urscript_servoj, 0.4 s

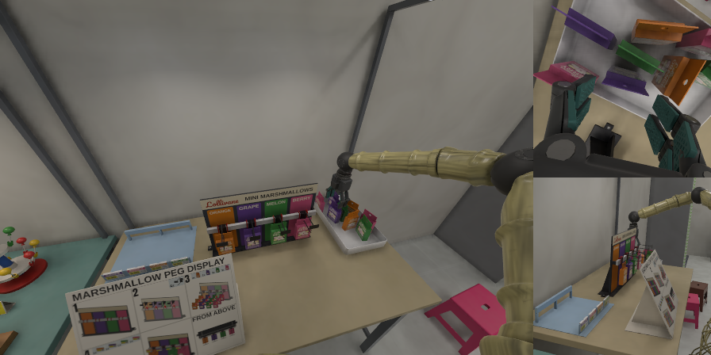R joints 112 43 48 83 -70 -66 95, 853 -366 150, 1 0 -100, -91 -42 -1, 79. Torso joints 672. Base. Camera 139 -1 761, 84 0 -55, 0 -100 0
servoj([1.9476, 0.7546, 0.8352, 1.4525, -1.2157, -1.1499, 1.6596])
rq_move(75)
set_torso([0.672])
set_base([0.000, 0.000, 0.0000])

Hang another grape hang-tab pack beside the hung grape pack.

servoj([1.9130, 0.7433, 0.8173, 1.4443, -1.2203, -1.1061, 1.6380])
set_base([0.000, 0.000, 0.0001])
